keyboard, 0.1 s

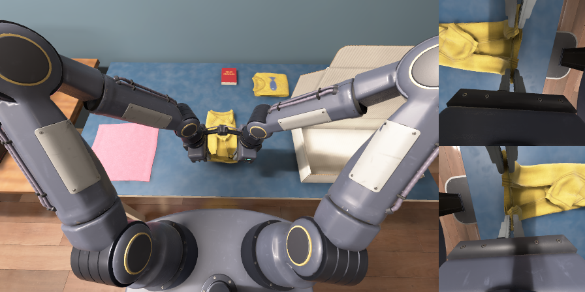R 61 643 327, -22 97 6, 2 -6 100, 6. L -43 641 327, 23 97 5, -1 5 -100, 7. Base. Head 0 60. Camera 736, 0 87 50, 100 0 0

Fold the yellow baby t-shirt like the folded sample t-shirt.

R> r7 w10 k1 L> r7 w9 k1
